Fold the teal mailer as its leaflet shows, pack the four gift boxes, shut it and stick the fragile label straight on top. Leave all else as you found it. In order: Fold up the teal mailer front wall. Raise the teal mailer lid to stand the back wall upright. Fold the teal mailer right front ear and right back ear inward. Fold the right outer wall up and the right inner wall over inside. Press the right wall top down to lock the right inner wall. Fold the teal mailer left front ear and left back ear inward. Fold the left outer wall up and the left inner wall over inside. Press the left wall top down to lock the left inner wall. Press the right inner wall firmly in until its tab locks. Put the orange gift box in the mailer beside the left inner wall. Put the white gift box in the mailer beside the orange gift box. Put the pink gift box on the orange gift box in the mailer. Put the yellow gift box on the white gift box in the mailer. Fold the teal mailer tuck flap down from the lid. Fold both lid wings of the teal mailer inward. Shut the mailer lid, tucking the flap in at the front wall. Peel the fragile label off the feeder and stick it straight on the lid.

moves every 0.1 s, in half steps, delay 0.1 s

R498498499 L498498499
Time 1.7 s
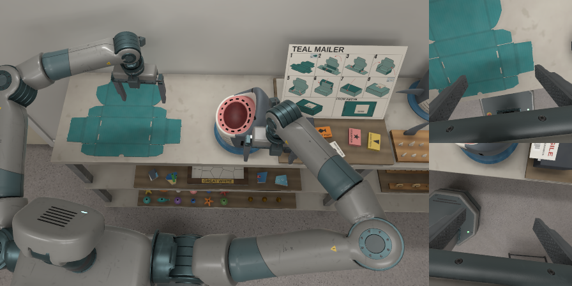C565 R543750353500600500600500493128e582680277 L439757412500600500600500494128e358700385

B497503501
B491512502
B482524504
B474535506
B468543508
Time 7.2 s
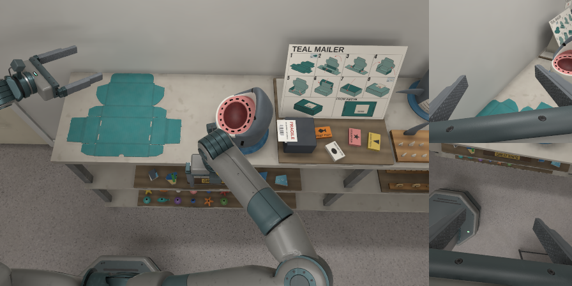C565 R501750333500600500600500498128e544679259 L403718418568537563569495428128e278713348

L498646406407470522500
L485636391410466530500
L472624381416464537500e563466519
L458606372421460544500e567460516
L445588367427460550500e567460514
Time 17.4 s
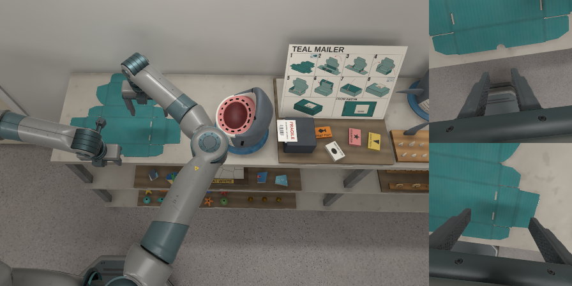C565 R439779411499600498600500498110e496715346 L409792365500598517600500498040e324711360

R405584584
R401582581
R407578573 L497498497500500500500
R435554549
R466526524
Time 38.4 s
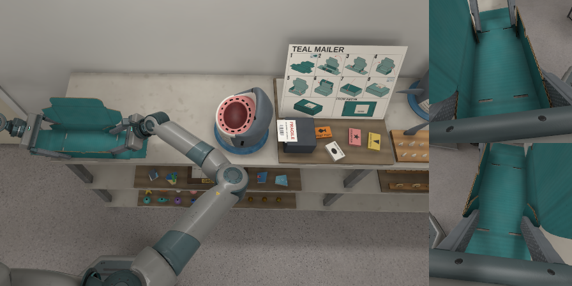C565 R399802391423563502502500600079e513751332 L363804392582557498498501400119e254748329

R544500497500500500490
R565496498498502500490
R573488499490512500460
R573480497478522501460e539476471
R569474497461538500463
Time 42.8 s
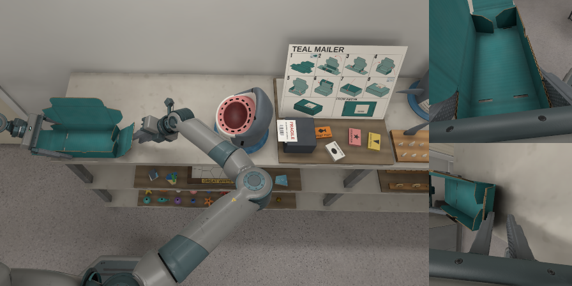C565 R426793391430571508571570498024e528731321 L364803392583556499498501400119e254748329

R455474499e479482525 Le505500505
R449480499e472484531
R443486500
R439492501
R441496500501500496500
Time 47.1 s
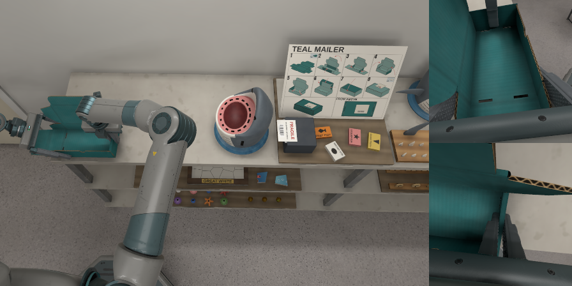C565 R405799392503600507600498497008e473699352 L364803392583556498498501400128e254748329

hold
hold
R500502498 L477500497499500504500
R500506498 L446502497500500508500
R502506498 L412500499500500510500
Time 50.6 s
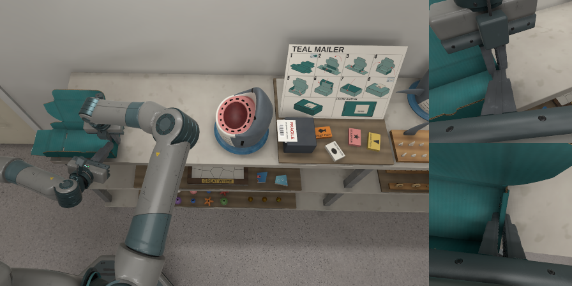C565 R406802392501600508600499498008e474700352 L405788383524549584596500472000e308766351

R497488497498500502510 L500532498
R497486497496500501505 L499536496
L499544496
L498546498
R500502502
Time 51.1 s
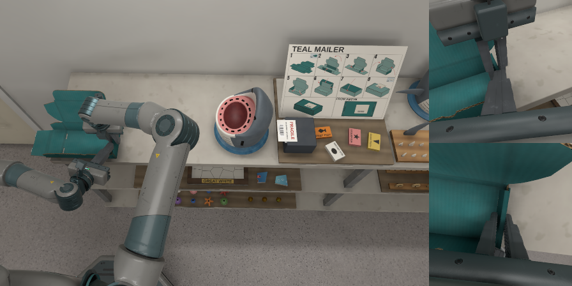C565 R405800392500600507600500498014e475700351 L405789383525545586596499472000e308769349

hold
hold
R500502502500500500497
R500500502500500500496
hold
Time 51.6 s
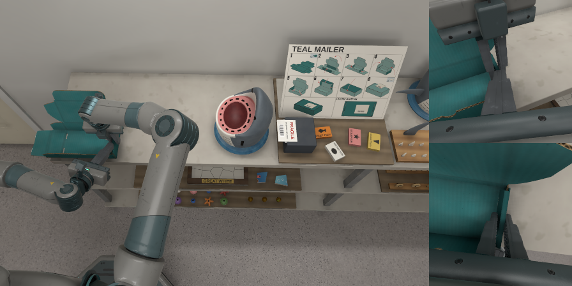C565 R405800392501600507600500498012e475701352 L405789383525544586596499472000e307769349

L500548500
L500552500
L500554500
hold
hold
L500534500e498492502
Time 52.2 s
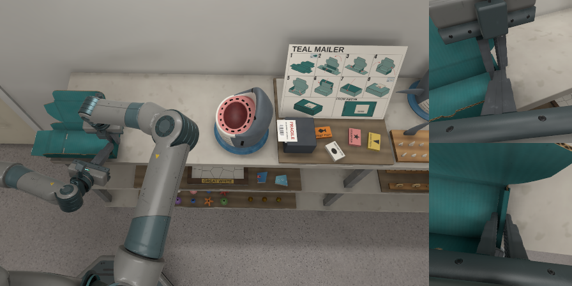C565 R405800392501600507600500498012e475701352 L405789383525543587596499472000e307770349

R500500502500500500494 L500518500e502484508
R500500502500500500494 L500514500
R500500502500500500494
hold
hold
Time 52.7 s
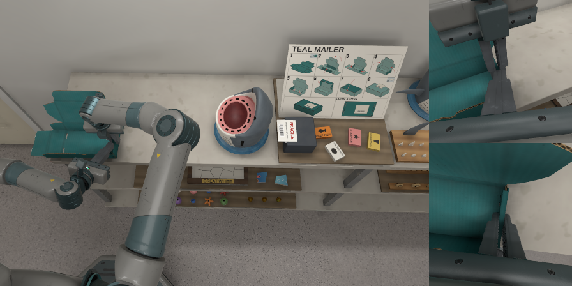C565 R406800392500600506600500498008e475701351 L405789383525547585596500472000e308768350

hold
L500518498
L500534498
R498500502500502500505 L500552498
L500554498
L500554498
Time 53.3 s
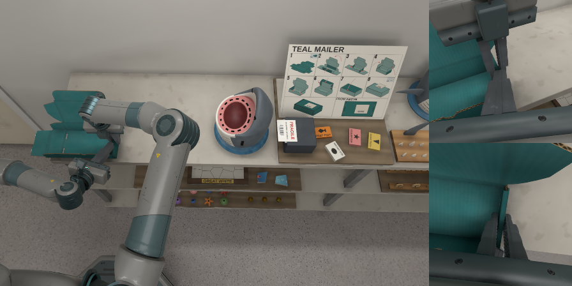C565 R405800392500600507600500498013e475701352 L405789383525546585596499472000e308768350

R500502502500500500500
hold
hold
L502548498
L502532498
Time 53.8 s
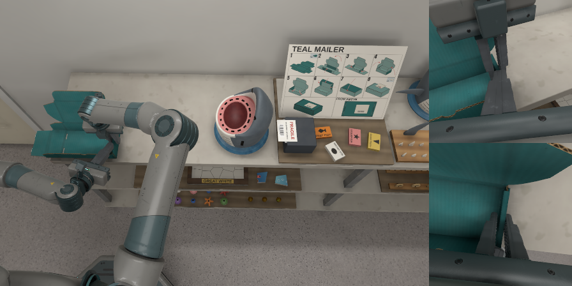C565 R405800392501600507600499497014e474701352 L404790383525543587596499473000e307770349

R500502502500500500486 L502516498e499484506
L502512498
hold
hold
hold
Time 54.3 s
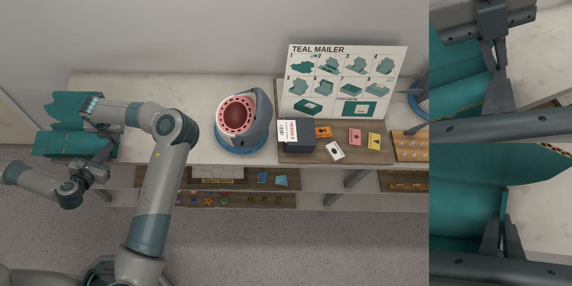C565 R406800392501600506600499497009e475701352 L404789383524547585596500473000e308767350

hold
L502516498
L502532498
R498500498500500500510 L502548498
R498500498500500500505 L501552496
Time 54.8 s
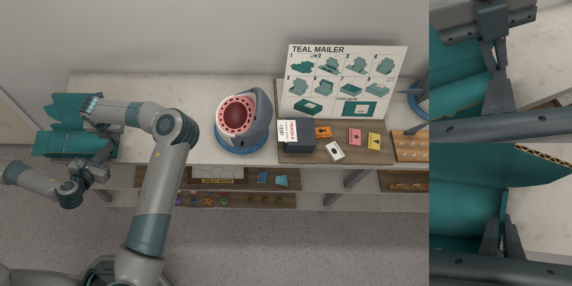C565 R406800392501600506600499498009e475701352 L405789383524547585596499473000e308767350

R500500500
hold
R500502502500502502500
hold
hold
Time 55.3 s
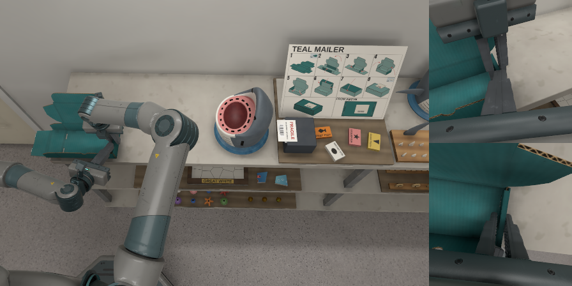C565 R405800392501600507600499497014e474701352 L405790383525543586596499473000e307769349

R500502502500500500500
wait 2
R500510502
R500518502
R500520502
hold
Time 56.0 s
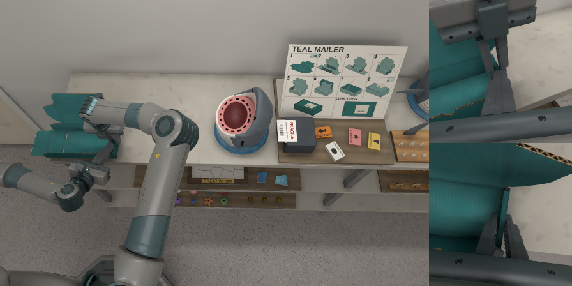C565 R405801392501600507600499497014e475702352 L405790383525543587596499473000e307770349

hold
hold
R502502502500500500486
hold
hold
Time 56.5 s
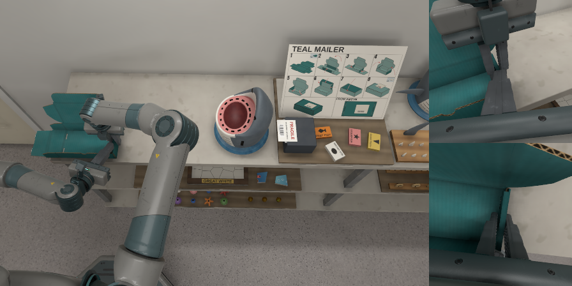C565 R406803392501600507600499497009e475702352 L404790383525543587596499473000e307770349

hold
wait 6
L502550498485502499500
L502550498484504491500
L501550496484504485500
L501550496484504485500e469524480
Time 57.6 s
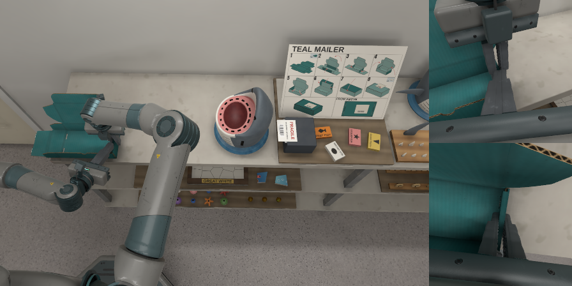C565 R406803392500600507600500498009e475703352 L404790383527542587596495473000e306771348

hold
hold
hold
R498502500500502500510
R498502500500500498504
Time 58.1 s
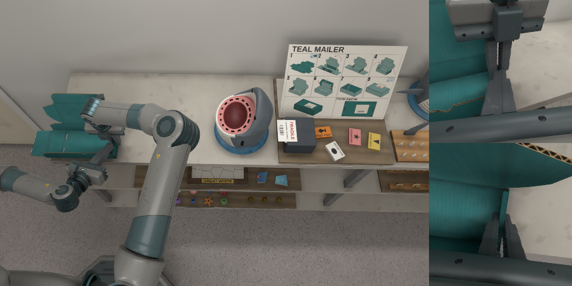C565 R406803392500600507600500498009e475703352 L404790383531540586595486472000e302773346

R500502500500500498500
hold
R500500502
hold
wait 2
L502532498
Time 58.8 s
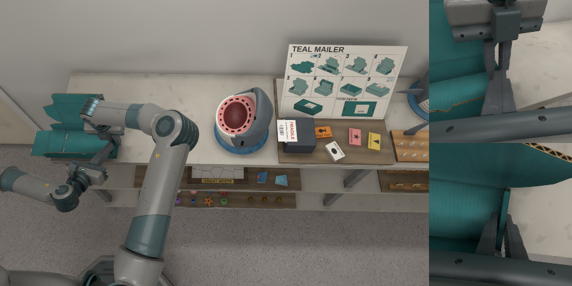C565 R405803392501600507600499498013e475703352 L404790383532540586595485472000e302773346

L500512498486502509500
L500494500486500521500
R500500500500500500509 L502476500491500533500e544444535
L503472497496500528500e539448530
hold
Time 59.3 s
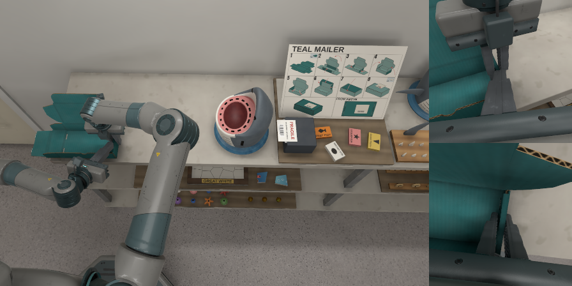C565 R405803393501600506600499498022e475702352 L405788383526548584596496472000e306769349

L497494495
L497498497498500502500
L498500498
hold
hold
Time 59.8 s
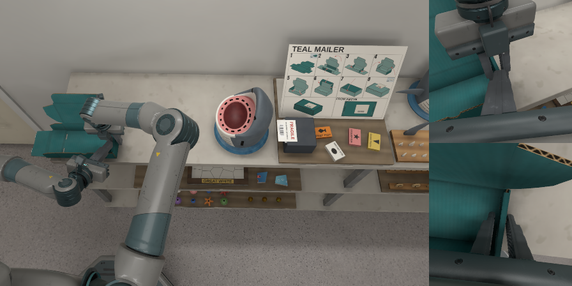C565 R405803392501600507600499498022e474702352 L405786383524550583596500473000e309764351

hold
R500490500 L473478498
R500482502500500500478 L448458497498502500500
R500482502 L430460499489514506500e403448494
L428478497479528515500
R500496498 L426490500472538520500
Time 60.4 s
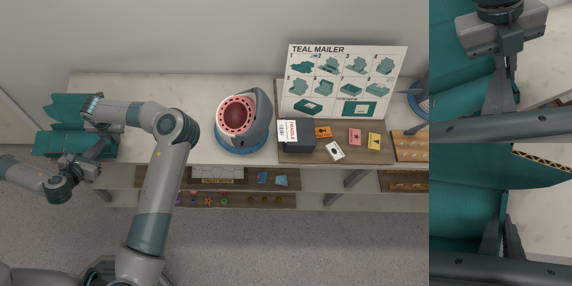C565 R406801393501600506600499498009e475701352 L398781383525552582595500470000e301760351

R506496499 L428496497470542521500
R539490500e528494490 L427496495467544519500
R574486500e557492480 L432494496467544519500
R601486503e580494471 L463494500467544519500
R609494501e583502468 L501496504469542519540
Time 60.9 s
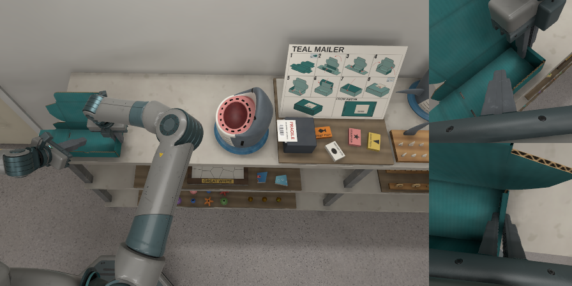C565 R411799393501600507600499498009e479699350 L381780383537573557581504441000e272743344

R613498504e581506466 L542500505476544513540
R611500503e576508465 L565504506486544503540
R611498503e576506461 L565516515498546490540
R609498501 L552530522508546478540
R609498501 L522544526514546470540
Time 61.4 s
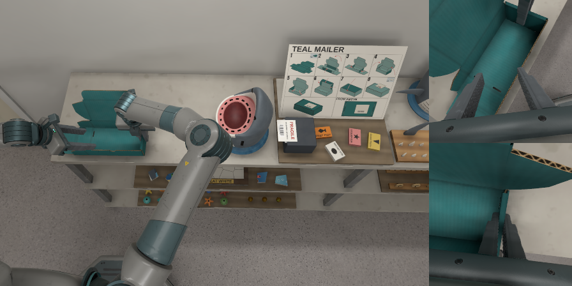C565 R436799394500600506600500498009e498699342 L388781385547583531556499417078e274736346

R607498504 L495552526516544468539
R607504504e559514461 L481558525516542468500
R601510503 L480560523514540470500
R570508501 L490566521512526479500
R535504499 L501566516
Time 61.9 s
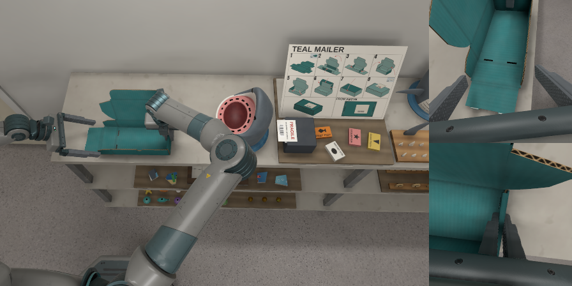C565 R460799395500600506600500498009e513702332 L389792391573567517524498403128e266752338

L506546507
R500498498
L500504498
hold
hold
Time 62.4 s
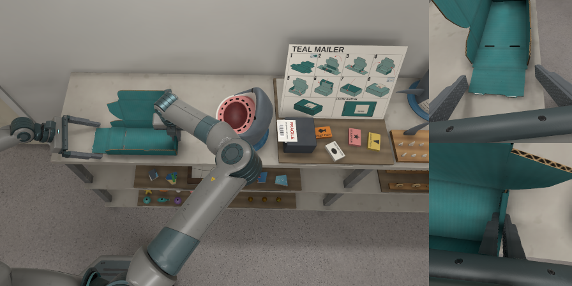C565 R464800395501600506600499498009e516703330 L390801393576563515519500402128e267759336

L522500499500502500500e519498514
L544502503
L543500509
L524502517
L509500525500506500500
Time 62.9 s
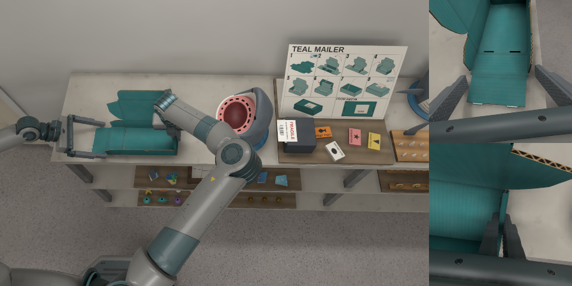C565 R464800395501600506600499498009e516703330 L395802394577563514518500402128e271759339

L507498523500516500500
L514498515500528500500
R500498498500500502500 L519498504500534500477
L516498490502526500500
R499498496500498502500 L508498482502514500462
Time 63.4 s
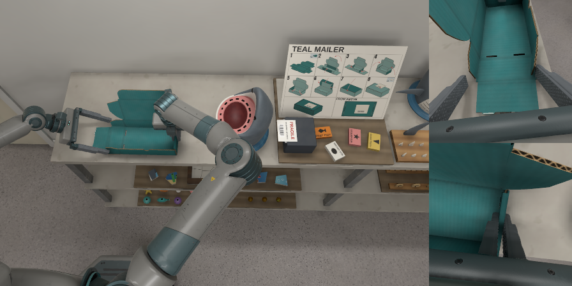C565 R464800395501600506600499497009e516703330 L398802398578563503504500400116e279760343

L506498482
L509500486500500500490
L521500491500500500490e517496511
L532500495500500500490
L542496497500500500490
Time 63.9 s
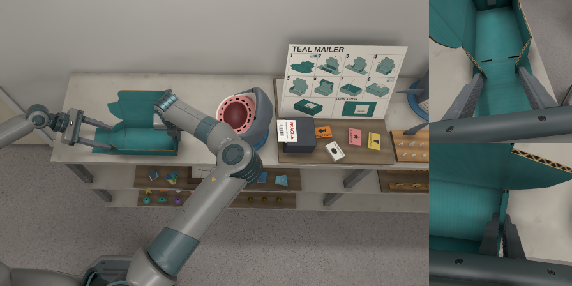C565 R464800395501600506600499498009e516703330 L401802395578563499498500400069e281761344

L551496497500500500490
L556496496500500500473
L556498496500500500511
L549498498
L540498497500500500540
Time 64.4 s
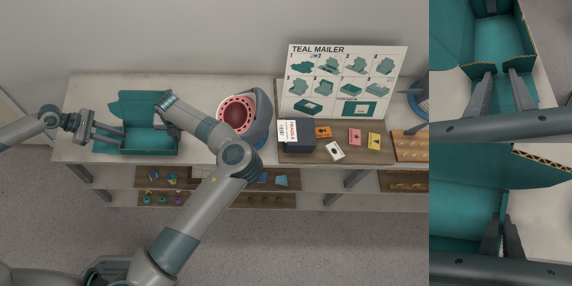C565 R464800395500600507600500498009e516703330 L412802395578563498498500400037e289760347

L528498498502500500531
L518498498
L512496497
L509496496500500498500
hold
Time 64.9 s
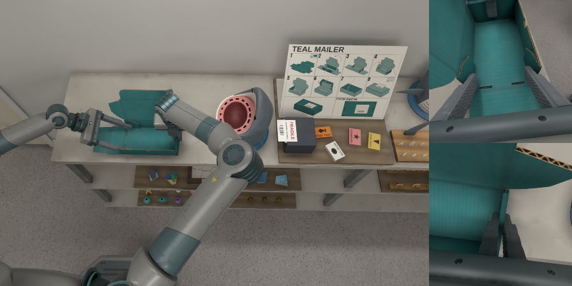C565 R465800395501600507600499497009e516703329 L417802395577563498497500400090e294760349

L505496497500500498490
L497496497502500498490
L485496497502500498490
L457500499500498498460e467498489
L434498500498498500490e453496483
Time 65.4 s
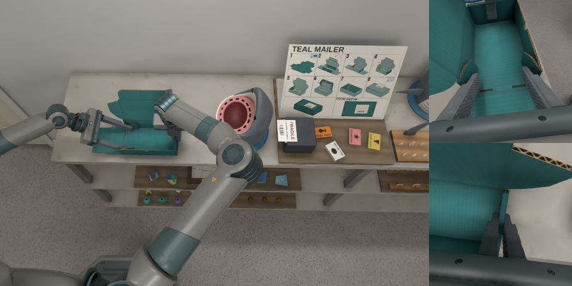C565 R464800395500600507600500498009e516703330 L417802395578563498497500400079e293761349

L426488500490490500460e445490481
L426480500478480501460
L431472501461462500500
L433468500445448502500
L434466500437438503500
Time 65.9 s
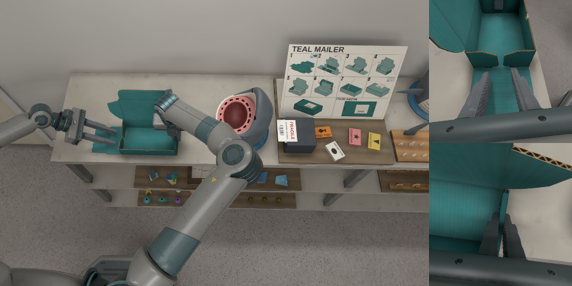C565 R464800395500600507600500498009e516703330 L402800395578563500509488401028e281758345

L436462499433436504500
L436462497431436503500e454448487
R500494498 L436462497431436503500
R500480498 L433474494431436503500
R500462498 L433492492433436502500
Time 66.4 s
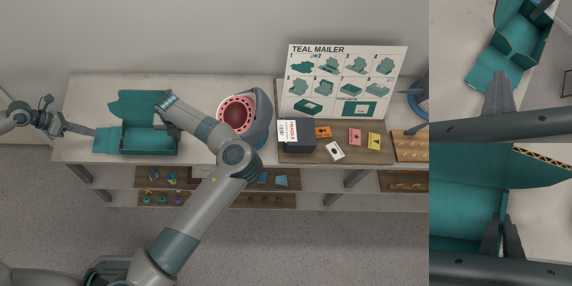C565 R464800395500600506600500498009e516703330 L388792396575566505552445435000e269747341

R498450498 L438518489433436502500
R498446498 L449538491437440503500
R500448498e493474497 L468554493458460503500
R500450500 L485560495
R500464498 L497544497494494499500
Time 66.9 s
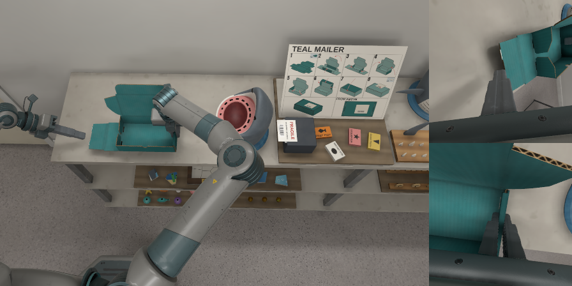C565 R464791395500600507600500498009e517699328 L375796394571570506570429495000e262744336

L501522496
L502504498500500500500
hold
L500498498
L503498497
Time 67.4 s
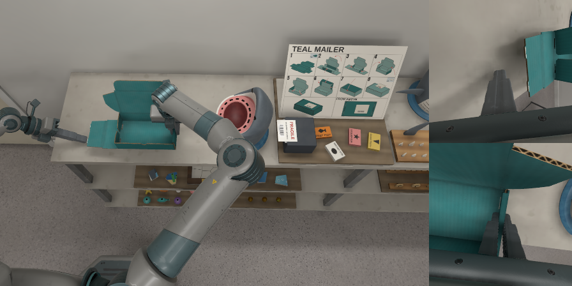C565 R464787395500600507600500498009e516696327 L375802394571570505570429499000e262747336

L524498497e517494515
R500500498 L551500497
R500516498 L563500497
R500532498 L561500497
R500546498 L540498497
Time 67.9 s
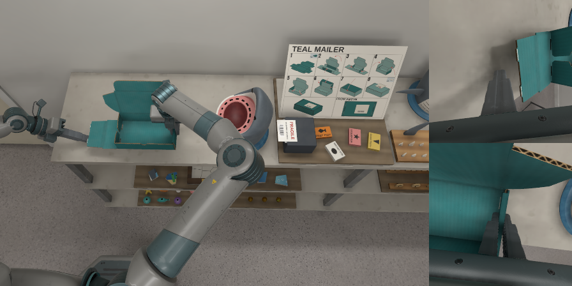C565 R464787395500600507600500498009e516697327 L382802394571570505570429498000e266746339

R500546498
R495548497
R496544499 L503496497
R498532498 L506486501
L511474506
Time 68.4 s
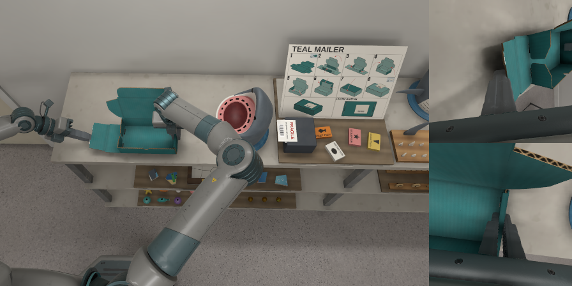C565 R464798395500600506600500498009e516702329 L387802394571570505571429498000e269746341

L514462509
L515456511500500500510
L515454511
L519454510500500500515
L526458507
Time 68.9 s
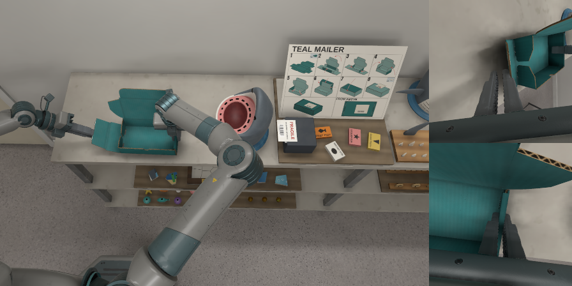C565 R464800395499600507600501497009e517704329 L390795396571570505571429498010e272743344

L535464503502500500513
L543474499e533480521
L551480497e540488522
L557486498e544490523
R500498498502500498500 L560492495
